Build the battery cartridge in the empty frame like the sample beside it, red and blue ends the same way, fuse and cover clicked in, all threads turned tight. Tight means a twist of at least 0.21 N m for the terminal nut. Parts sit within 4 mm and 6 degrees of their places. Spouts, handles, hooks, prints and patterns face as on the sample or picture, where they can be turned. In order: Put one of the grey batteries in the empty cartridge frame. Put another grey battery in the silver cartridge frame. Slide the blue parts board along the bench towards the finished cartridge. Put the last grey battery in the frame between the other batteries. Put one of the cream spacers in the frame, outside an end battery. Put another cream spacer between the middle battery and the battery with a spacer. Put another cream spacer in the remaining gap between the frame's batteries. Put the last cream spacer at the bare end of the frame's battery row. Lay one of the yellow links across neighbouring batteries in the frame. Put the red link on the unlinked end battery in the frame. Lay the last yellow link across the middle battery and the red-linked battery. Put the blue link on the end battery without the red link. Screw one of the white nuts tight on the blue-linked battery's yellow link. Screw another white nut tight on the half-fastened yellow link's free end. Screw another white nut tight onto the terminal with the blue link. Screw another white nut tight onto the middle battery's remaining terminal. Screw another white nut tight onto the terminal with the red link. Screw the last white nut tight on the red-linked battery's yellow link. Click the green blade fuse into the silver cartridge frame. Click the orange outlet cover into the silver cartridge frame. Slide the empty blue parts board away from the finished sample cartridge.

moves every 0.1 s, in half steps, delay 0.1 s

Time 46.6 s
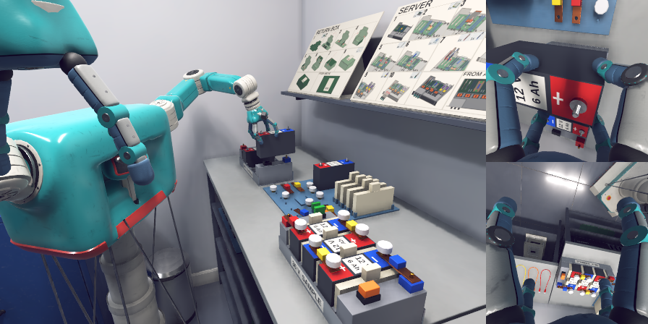C519 R462516302498600500528500596126t500427623i572500623m500572623r428500623e398496292 L517567522531595510458523412064t500544622i547500623m500466623r464500622e449511564

L471500588
L476528569e445506506
L483550542
L494560518
L497552503
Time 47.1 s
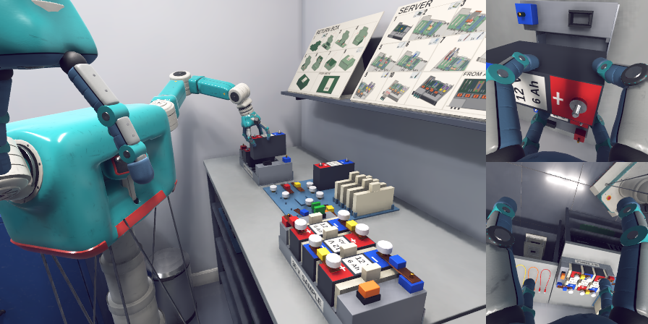C519 R462516302499600500528500596126t500427623i572500623m500572623r428500623e398495292 L512577541531595509458523412064t500544622i547500623m500466623r464500622e432512567

L496536495
L496514495
hold
L496486498502500493500
hold
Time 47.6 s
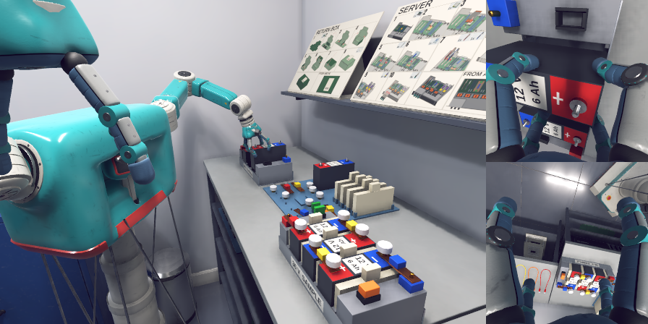C519 R462516302499600500528500596126t500427623i572500623m500572623r428500623e398495292 L512587541531595510458523412064t500544622i547500623m500466623r464500622e435512567

hold
L496490498
L496498498
L496506498
L496512498
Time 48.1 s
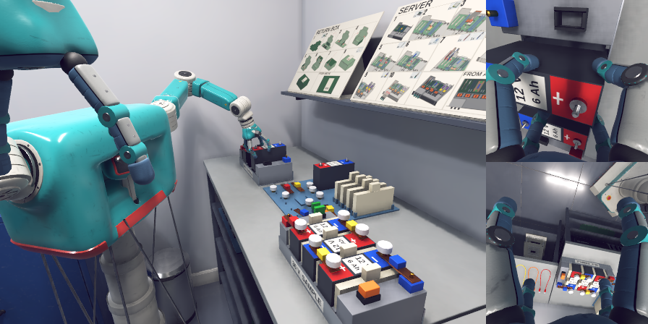C519 R462516302499600500528500596126t500427623i572500623m500572623r428500623e398495292 L512588541531594510458523412064t500544622i547500623m500466623r464500622e435512567

L496518498
L496520498
L499524498500500497500
L499514498
L496504498
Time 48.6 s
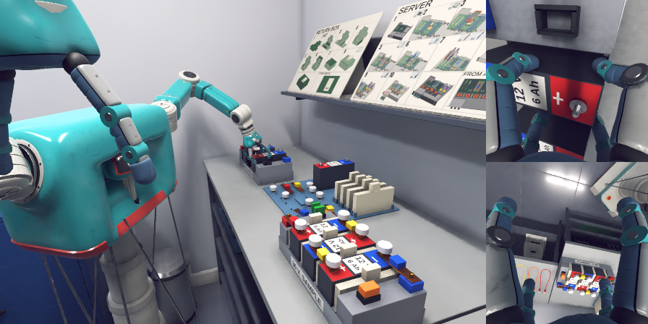C519 R462516302498600500528500596126t500427623i572500623m500572623r428500623e398495292 L512597541531595510458523412064t500544622i547500623m500466623r464500622e439512566

L494498499
hold
hold
L496486498
hold
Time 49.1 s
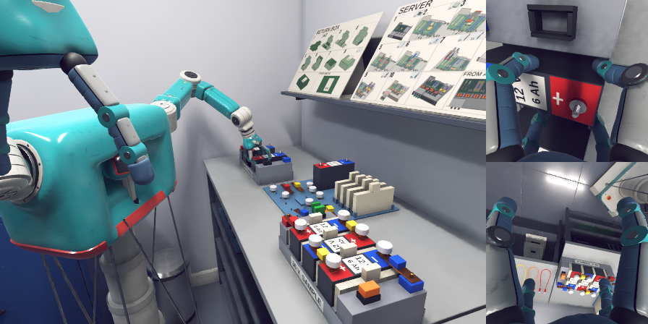C519 R462516302499600500528500596126t500427623i572500623m500572623r428500623e398495292 L512598541531595510458523412064t500544622i547500623m500466623r464500622e440513566

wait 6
Lt500459482i443500470m500549463r550500465
L496496498500500500500t500478495i468500493m500529488r529500489
L496500498t500501500i500500501m500500501r500500501
L496498498500500497500t500502500i501500500m500499500r499500500
L496500498t500503500i502500500m500498500r498500500
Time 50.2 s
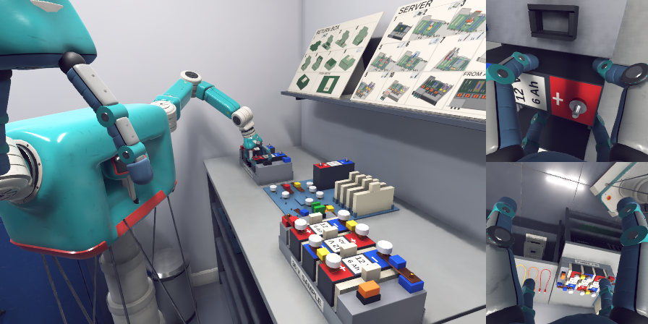C519 R461516302499600500528500596126t500427623i572500623m500572623r428500623e398495292 L513599541530595509458522412066t500545622i549500624m500465623r463500623e441513566

Lm500499499
hold
L494500499
hold
L490492498
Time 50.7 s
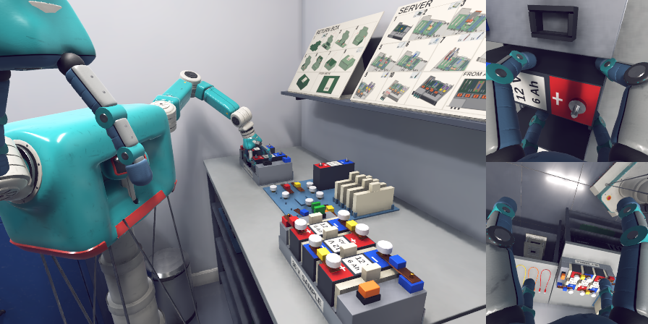C519 R461516302499600500528500596126t500427623i572500623m500572623r428500623e398495292 L512599541531594510458523412072t500548622i551500624m500462623r460500623e441513566

L479484494
L474470493
L472460492t500499500m500502499
L481466495t500498500i499500500
L492484499t500497500i497500499m500493500r495500500
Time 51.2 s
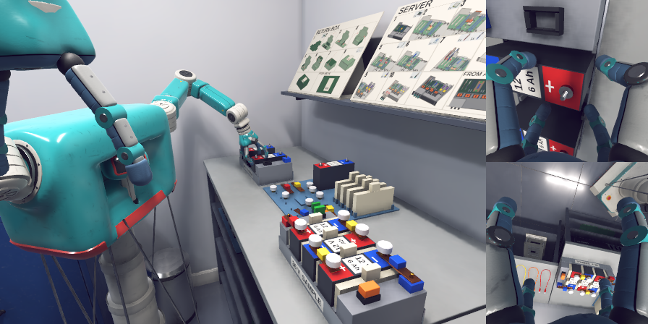C519 R461516301499600500528500596126t500427623i572500623m500572623r428500623e398495292 L508593539531594510458523412072t500548622i551500624m500463623r460500623e435511566

Lt500498501i495500500m500492501
L498498501i495500500m500492501
Lt500499501i499500500m500500501r501500500
L498484501t500495500i495500500m500505500r505500500
L500464500i495500500m500505500
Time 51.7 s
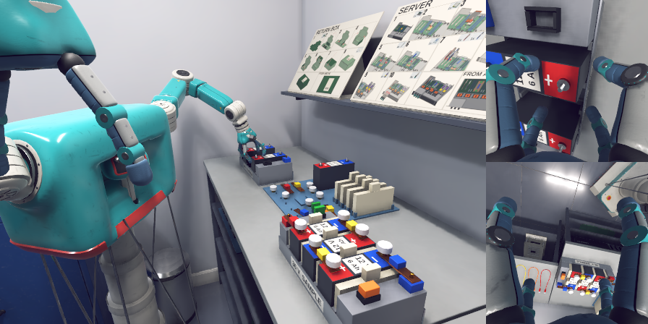C519 R461516301499600500528500596126t500427623i572500623m500572623r428500623e398495292 L507592539531594510458523412076t500545623i547500623m500456623r456500623e433511566

L514454479500500503500t500495500m500505500r505500501
L532458451498500507500t500495500i495500500m500505500r505500500
L552474427498502510500t500495500i495500500m500505500r505500500
L560490412497502513500t500495500i495500500m500506500r505500500
L564500407496502514500t500495500i495500500m500506500r505500500
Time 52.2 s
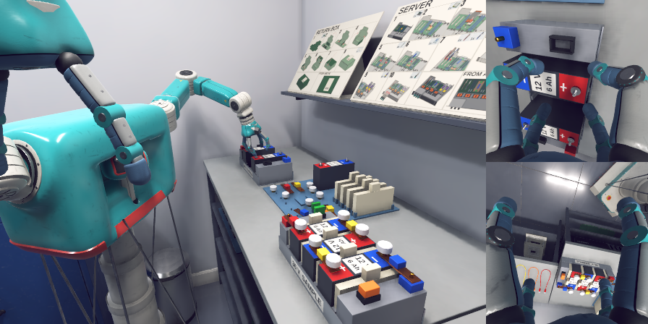C519 R461516301499600500528500596126t500427623i572500623m500572623r428500623e398495292 L513583530527596509457520412061t500538623i540500623m500463624r463500623e442512566

L562504405496502514500t500495500i495500500m500506500r505500500
L564512407496502511500t500495500i495500500m500506500r505500500e614514446
L562520408496502511500t500495500i495500500m500506500r505500500e606518440
L562526411496502511500t500495500i495500500m500506500r505500500e598522433
L559536414497502513500t500495500i495500500m500506500r505500500
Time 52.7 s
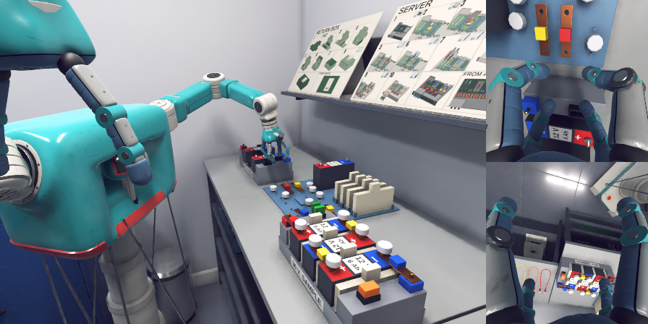C519 R461516301499600500528500596126t500427623i572500623m500572623r428500623e398495292 L529586505515599505453512412045t500531623i534500623m500472624r470500623e473516553

L557538415496502511500t500495500i495500500m500506500r505500500
L557542415496502511500t500495500i495500500m500506500r505500500
L552548421496502511500t500495500i495500500m500506500r505500500
L544556433496502508500t500495500i495500500m500506500r505500500
L529556456497502505500t500495500i495500500m500506500r505500500
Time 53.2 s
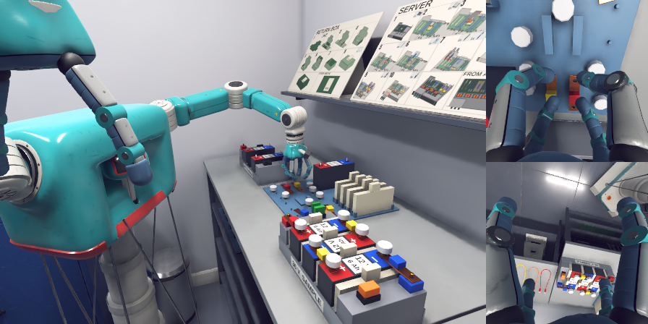C519 R461516301499600500528500596126t500427623i572500623m500572623r428500623e398495292 L545597482504600502451503413030t500523623i527500623m500480624r477500623e494526531

L513550481t500495500i495500500m500506499r505500500
L503532497t500495500i494500500m500507499r505500500
L498512501t500495500i494500500m500506500r505500500
Lt500495500i494500500m500505500r505500500
Lt500495500i494500500r505500500
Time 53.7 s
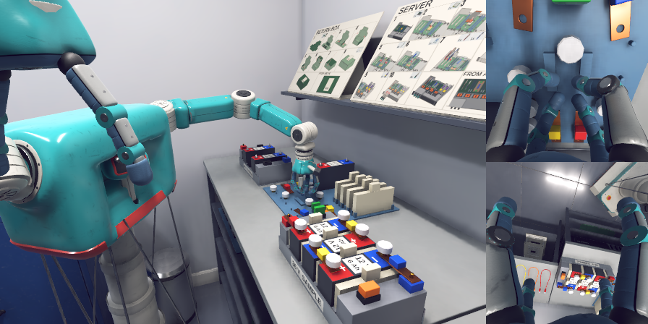C519 R461516301499600500528500596126t500427623i572500623m500572623r428500623e398495292 L549608476501600500450501413014t500516623i520500623m500488623r484500623e499533524

Lt500495500i494500500r506500500
Lt500496500i494500500
Li494500500
L498498501t500495498i491500496m500508496r508500496
L497502503498500501500t500499500i497500500m500501500r501500500
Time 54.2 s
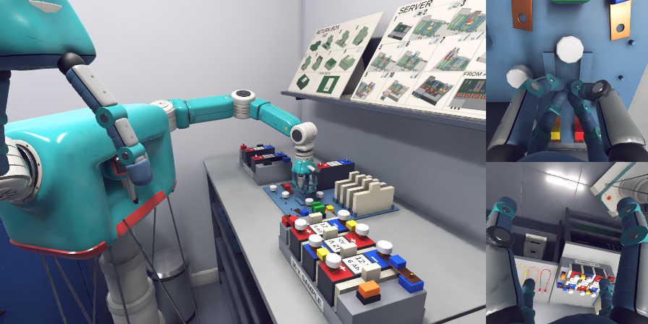C519 R461516301499600500528500596126t500427623i572500623m500572623r428500623e398495292 L549608476501600500450501413005t500509623i512500624m500491623r490500624e499533524

L498508504i499500500m500499500
L500508503t500501500
L500508500
L499508498
L497510500
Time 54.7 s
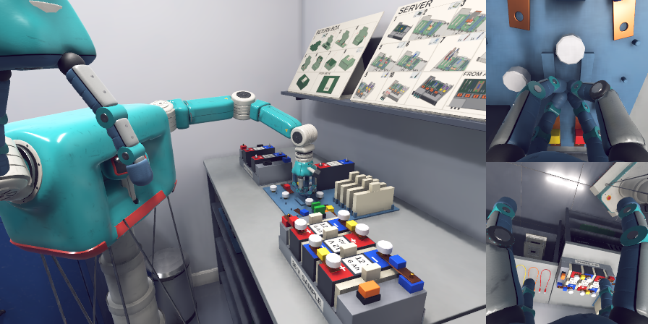C519 R461516301499600500528500596126t500427623i572500623m500572623r428500623e398495292 L549611477500600500450500413004t500509623i509500624m500491623r491500624e499535524

L498508501
L498508501
L497508500
L497510500
L498508501
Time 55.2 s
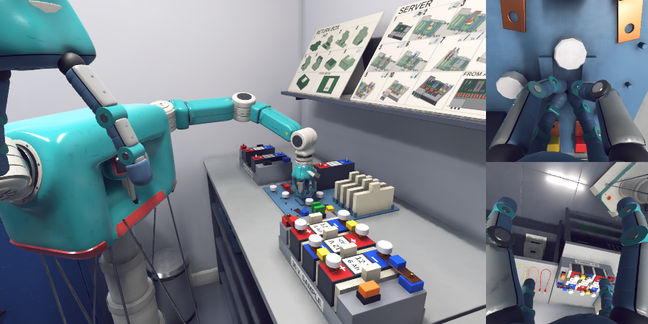C519 R461516301499600500528500596126t500427623i572500623m500572623r428500623e398495292 L548614477500600500450500413005t500509623i509500624m500491623r491500624e499536523

L497506500
L493504498
L489504496
L486504496
L483502495
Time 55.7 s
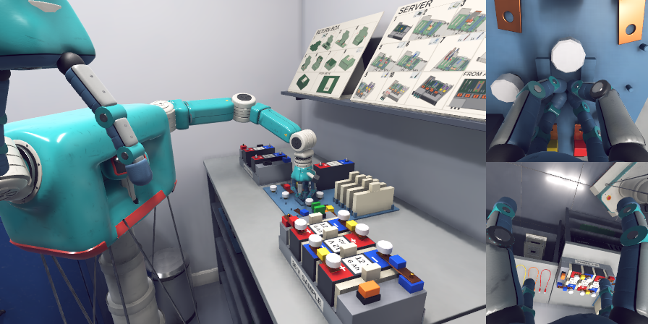C519 R461516301499600500528500596126t500427623i572500623m500572623r428500623e398495292 L548615476501600500451500413005t500509623i509500623m500491623r492500623e499537524

L481502495i499500499r499500500
L477502493t500501501m500501500
L474502493r497500501
L470502491i499500500
L465504492t500503502r496500502
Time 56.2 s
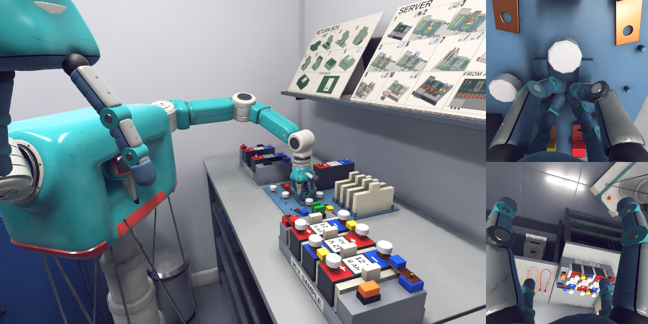C519 R462516301498600500528500596126t500427623i572500623m500572623r428500623e398495292 L547615476502600500451501413003t500507622i509500623m500490623r494500622e498536525

L464504491t500504502i499500500r495500502
L466504489t500505502m500502499r494500502
L466504489t500506502m500503499r493500503
L463504489t500507502
L466504489r492500504
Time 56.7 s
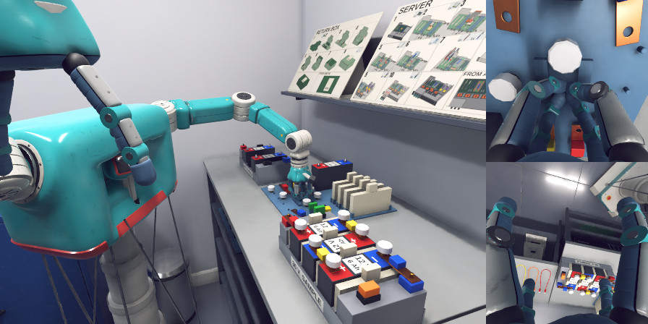C519 R462516302498600500528500596126t500427623i572500623m500572623r428500623e398495292 L545615476503600500451502413003t500506622i509500623m500490623r494500621e498536526

L471504490t500508503m500503499r491500504
hold
Lt500509504r490500505
Lt500510504r489500505
L474504490m500504499
L468504490t500511505r488500506
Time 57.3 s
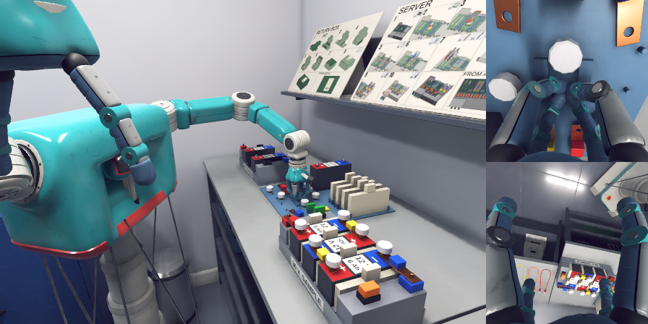C519 R462516302498600500528500596126t500427623i572500623m500572623r428500623e398495292 L543615476503600501451502413003t500507622i509500623m500490623r494500621e498535526

L461504488r487500506
L456504487t500512505
L453504487t500513505m500504498r486500506
L449504485r485500506
L445504483t500514505m500501499e498494504
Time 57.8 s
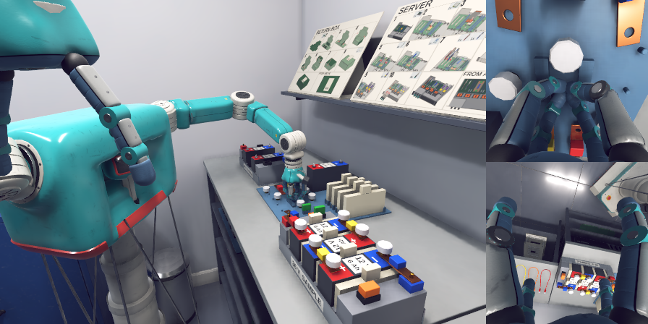C519 R462516302498600500528500596126t500427623i572500623m500572623r428500623e398495292 L539615475503600500451502413002t500507622i509500623m500491624r494500622e497535528

L439504482r484500506
L438506484t500515505r483500506
L438506484m500501500
L438506484r482500507
L436506482t500516506
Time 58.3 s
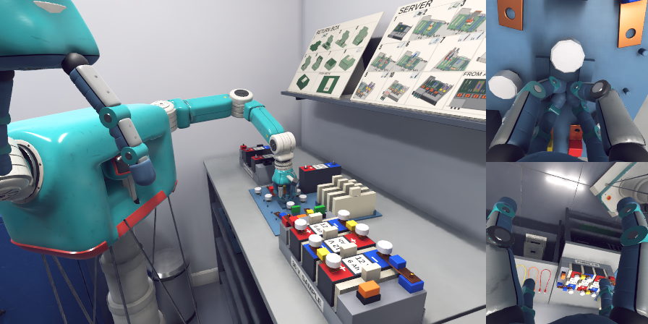C519 R462516302498600500528500596126t500427623i572500623m500572623r428500623e398495292 L530615472503600500451502413003t500507622i509500623m500491624r494500622e496533530

L438506484m500501499r481500507
L440506487t500516506
L443506487t500517506r480500507
L449506488
L454506488r479500507
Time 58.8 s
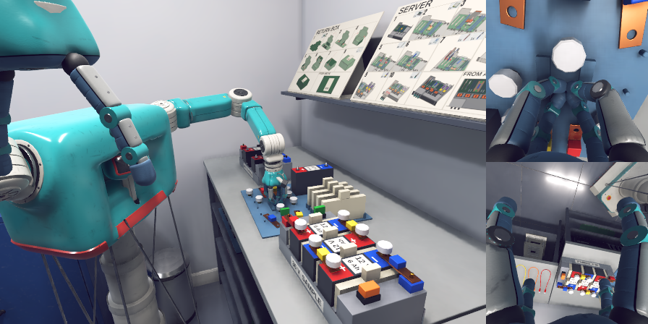C519 R462516302498600500528500596126t500427623i572500623m500572623r428500623e398495292 L521615470503600500451502413004t500508622i509500623m500490623r493500622e495532531

L460506492
L464506493r478500507
L468506492
hold
Lr477500508
Lr476500508
L475506495t500517507
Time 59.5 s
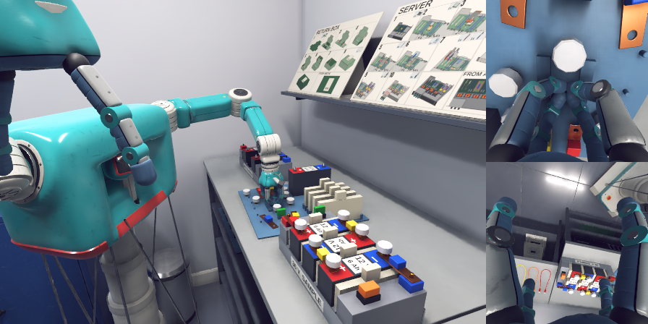C519 R462516302498600500528500596126t500427623i572500623m500572623r428500623e398495292 L519615470503600500451502413004t500508622i509500623m500490623r493500623e495532531

L483506498
L492504499r475500507
L496502501t500514505m500501500
L497496503t500510504r479500505
L496486501t500507503r482500504
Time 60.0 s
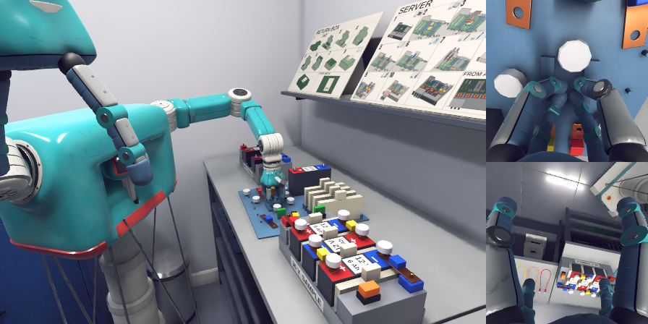C519 R461516301499600500528500596126t500427623i572500623m500572623r428500623e398495292 L520614470501600500451501413011t500515626i509500623m500491623r487500626e495532531

L492480499t500502501r486500503
Lt500498500r490500502
Lt500495499r495500501
Lt500493497r510500497
Lt500493496r514500496
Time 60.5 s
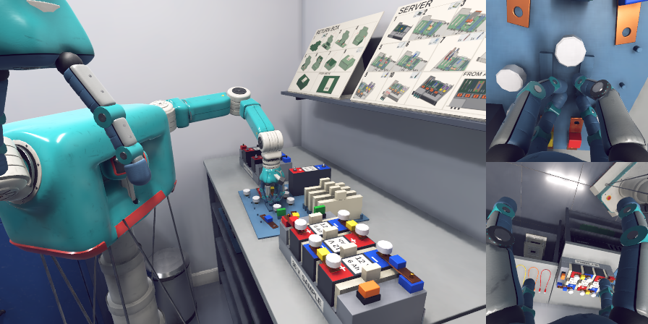C519 R461516301499600500528500596126t500427623i572500623m500572623r428500623e398495292 L520612470500600500450500413011t500516627i509500623m500491624r475500628e494531532

Lr514500495
L498494501t500500498i502500500m500498500r506500497
L501482502t500509499i511500500m500489500r494500498
L503466503t500518500i519500500m500481500r483500500
L512444508t500524500i526500500m500474500r476500500
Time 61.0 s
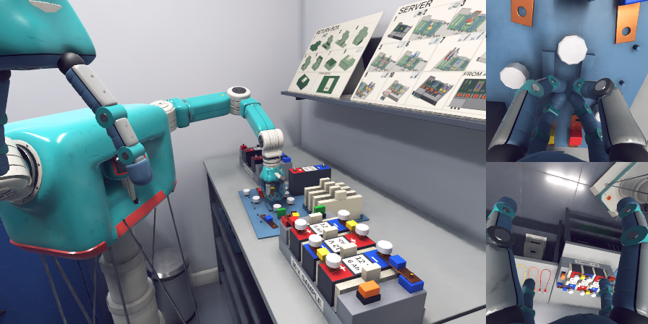C519 R461516301499600500528500596126t500427623i572500623m500572623r428500623e398495292 L520610470501600500450500413014t500515623i513500623m500487623r486500623e494531532

L521426516t500527500i529500500m500471500r472500500
L534414526500502500500t500524500i526500500m500474500r475500500e484456513
L543412534
L554420541501504502500t500508499
L565434548501504502500
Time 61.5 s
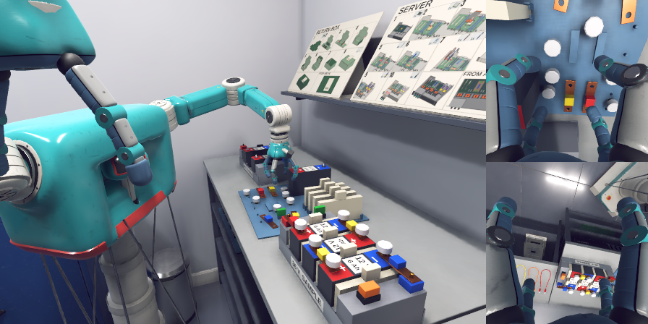C519 R461516301499600500528500596126t500427623i572500623m500572623r428500623e398496292 L529590476500600500449500414081t500548624i547500623m500453624r454500624e491521535

L575460555500504500500
L581484558502506499500
L579498559502506499500
L574502553502504499500
L553510540500504500500
